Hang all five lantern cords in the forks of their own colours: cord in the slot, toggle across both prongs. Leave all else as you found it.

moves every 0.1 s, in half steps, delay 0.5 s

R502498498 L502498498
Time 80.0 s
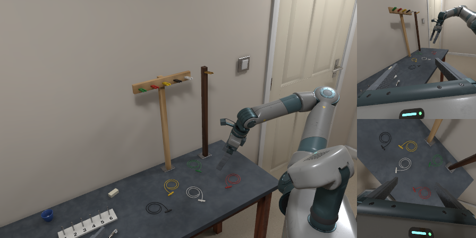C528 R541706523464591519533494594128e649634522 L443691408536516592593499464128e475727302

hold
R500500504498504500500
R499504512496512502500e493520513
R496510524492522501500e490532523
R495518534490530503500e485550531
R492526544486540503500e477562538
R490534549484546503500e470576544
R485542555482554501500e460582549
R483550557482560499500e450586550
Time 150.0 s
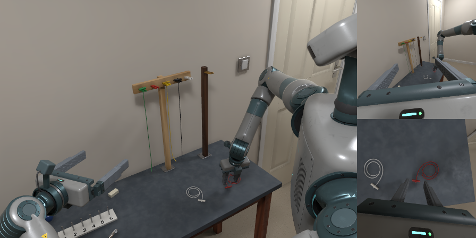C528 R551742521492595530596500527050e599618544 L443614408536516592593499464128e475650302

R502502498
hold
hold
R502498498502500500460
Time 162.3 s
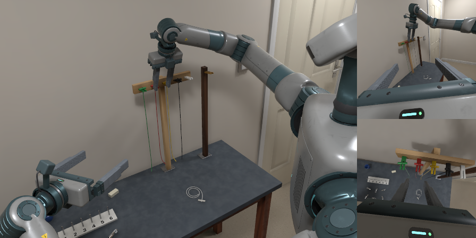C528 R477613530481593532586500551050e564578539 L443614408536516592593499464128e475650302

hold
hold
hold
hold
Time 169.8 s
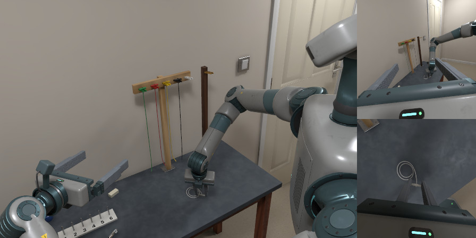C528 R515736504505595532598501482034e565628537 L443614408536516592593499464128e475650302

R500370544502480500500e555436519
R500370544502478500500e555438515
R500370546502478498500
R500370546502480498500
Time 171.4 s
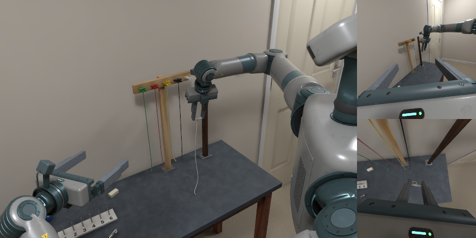C528 R514649537488594533595501531034e602595546 L443614408536516592593499464128e475650302

R501408542504486500500e486478499
R502432530504490500500e486482499
R503460516502494500500
hold
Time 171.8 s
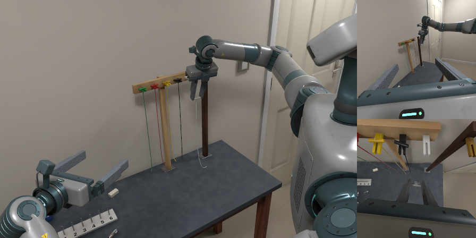C528 R514629547484593532591501542034e603592545 L443614408536516592593499464128e475650302

hold
hold
hold
hold
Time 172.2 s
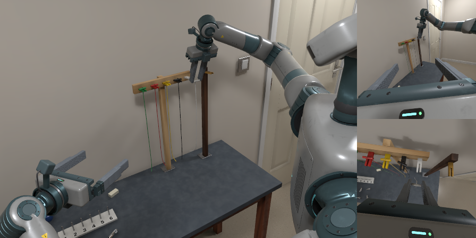C528 R514614555481593532587500550034e602589545 L443614408536516592593499464128e475650302

hold
R502498494
hold
hold
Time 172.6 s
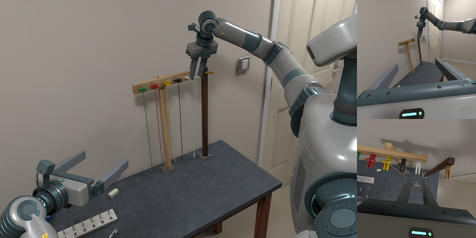C528 R514613555481593532586500551034e602589545 L443614408536516592593499464128e475650302

hold
hold
hold
hold
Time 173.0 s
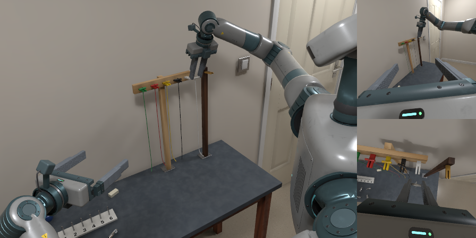C528 R514613555481593532586500551034e602589545 L443614408536516592593499464128e475650302

hold
hold
hold
hold
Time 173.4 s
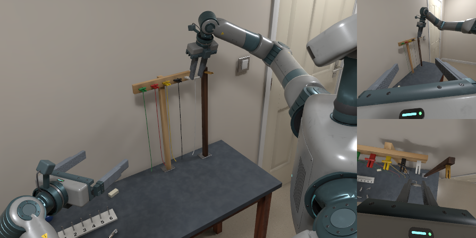C528 R514613555481593532586500551034e602589545 L443614408536516592593499464128e475650302

hold
hold
hold
hold
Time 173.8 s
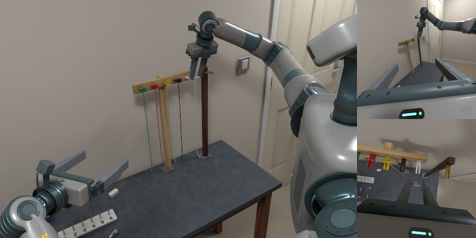C528 R514613555481593532586500551034e602589545 L443614408536516592593499464128e475650302

hold
hold
hold
hold
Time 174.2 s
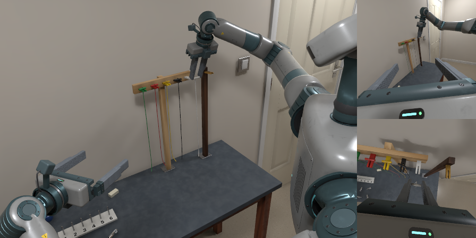C528 R514613555481593532586500551034e602589545 L443614408536516592593499464128e475650302

hold
hold
hold
hold
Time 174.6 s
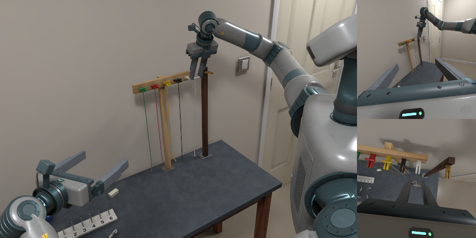C528 R514613555481593532586500551034e602589545 L443614408536516592593499464128e475650302

hold
hold
hold
hold
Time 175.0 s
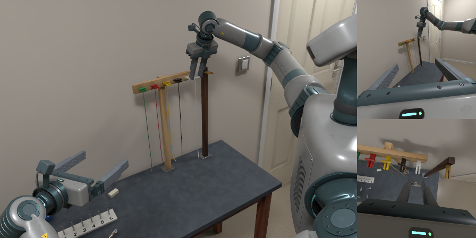C528 R514613555481593532586500551034e602589545 L443614408536516592593499464128e475650302

hold
hold
hold
hold
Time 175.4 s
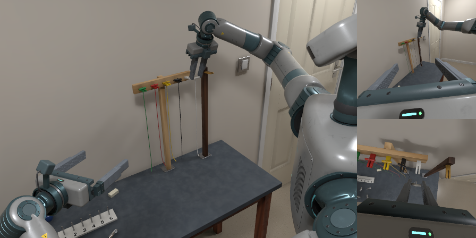C528 R514613555481593532586500551034e602589545 L443614408536516592593499464128e475650302

hold
hold
hold
hold
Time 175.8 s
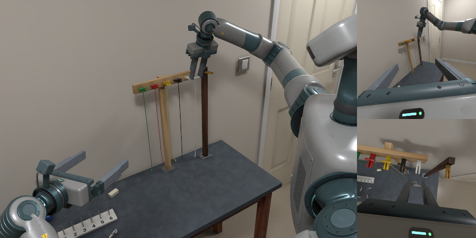C528 R514613555481593532586500551034e602589545 L443614408536516592593499464128e475650302

hold
hold
hold
hold
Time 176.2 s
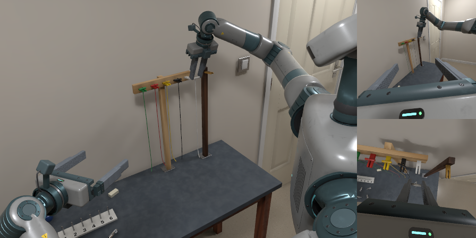C528 R514613555481593532586500551034e602589545 L443614408536516592593499464128e475650302

R493498511
R486500525502500500500
R479502534
R479502536
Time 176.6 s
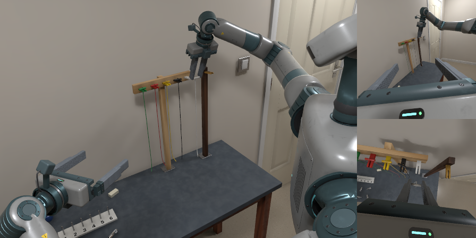C528 R514613555481593532586500551034e602589545 L443614408536516592593499464128e475650302

R481502535
R483502531
R484502529
R484502527
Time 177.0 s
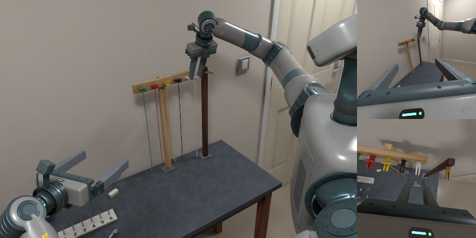C528 R513613558481593532586500551034e600589545 L443614408536516592593499464128e475650302

R486506523
R491508517
R495506510
hold
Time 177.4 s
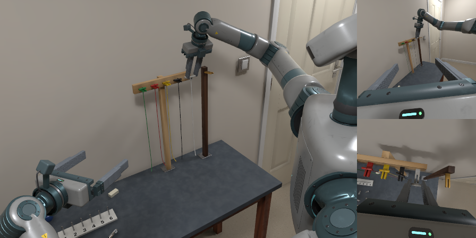C528 R509614564481593532586500551034e598588545 L443614408536516592593499464128e475650302

hold
hold
hold
hold
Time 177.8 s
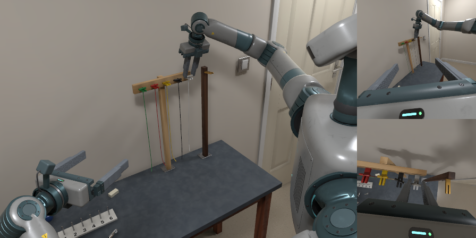C528 R506615568481593532586500551034e597589545 L443614408536516592593499464128e475650302

hold
hold
hold
hold
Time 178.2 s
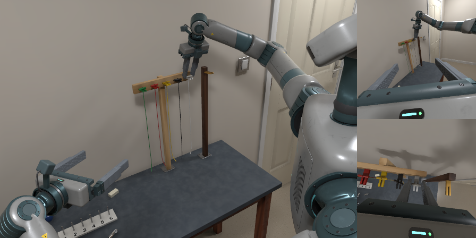C528 R506616569481593532586500551034e597589545 L443614408536516592593499464128e475650302

hold
hold
hold
hold
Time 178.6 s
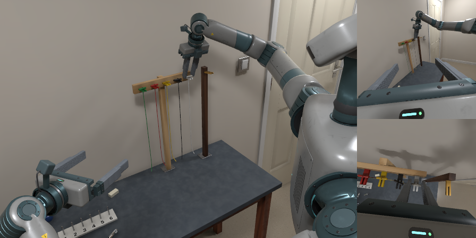C528 R506616569481593532586500551034e597589545 L443614408536516592593499464128e475650302

hold
hold
hold
hold
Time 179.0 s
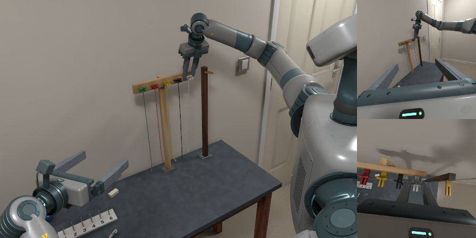C528 R506616569481593532586500551034e597589545 L443614408536516592593499464128e475650302

R502498496500500500516
hold
hold
R502496498
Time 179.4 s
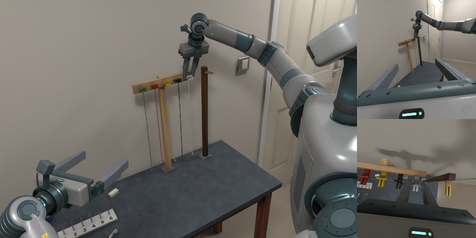C528 R506616569481593532586500551034e597589545 L443614408536516592593499464128e475650302

R507492491
R514480475
R528476450
R547480420
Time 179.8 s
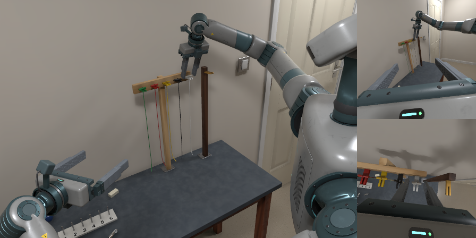C528 R506616569481593532586500551050e597589545 L443614408536516592593499464128e475650302

R561490399
R565496389
R561500397
R549500418
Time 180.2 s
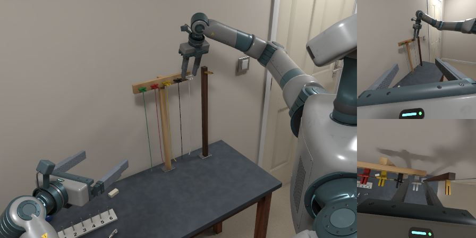C528 R507614567481593532586500550050e598588545 L443614408536516592593499464128e475650302

R535500443
R519500467
hold
hold
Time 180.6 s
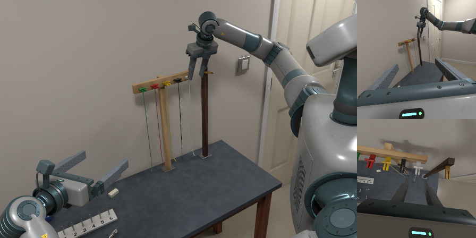C528 R517613551481592533586500551050e604590545 L443614408536516592593499464128e475650302

hold
R502496496
hold
hold
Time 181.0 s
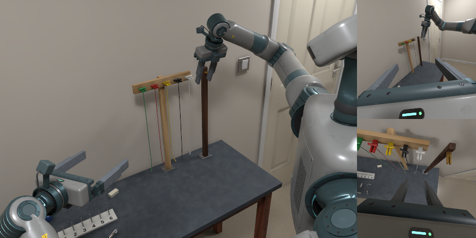C528 R522613542481592533586500550050e606590545 L443614408536516592593499464128e475650302

hold
hold
hold
hold
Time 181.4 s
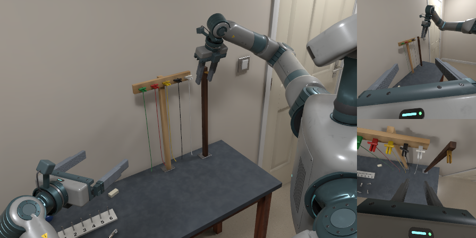C528 R522613542481593532586500550050e606590545 L443614408536516592593499464128e475650302

hold
hold
hold
hold
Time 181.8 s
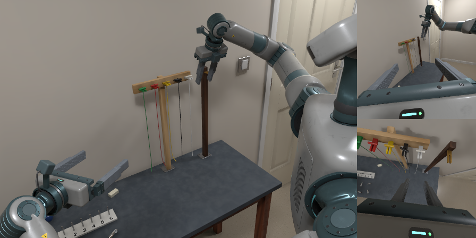C528 R522613542481593532586500551050e606590545 L443614408536516592593499464128e475650302

hold
hold
hold
hold
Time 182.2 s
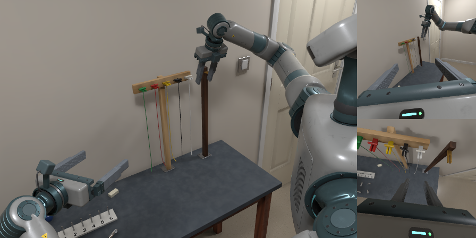C528 R522613542481593532586500551050e606590545 L443614408536516592593499464128e475650302

hold
hold
hold
hold
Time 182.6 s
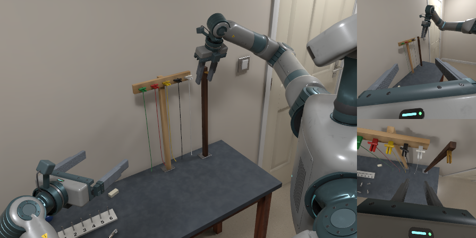C528 R522613542481593532586500551050e606590545 L443614408536516592593499464128e475650302

hold
hold
hold
hold
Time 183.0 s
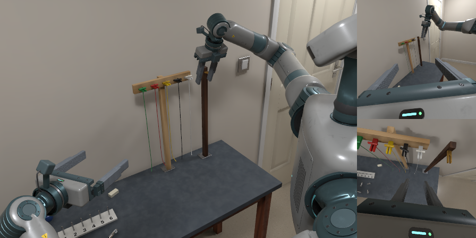C528 R522613542481593532586500551050e606590545 L443614408536516592593499464128e475650302

done
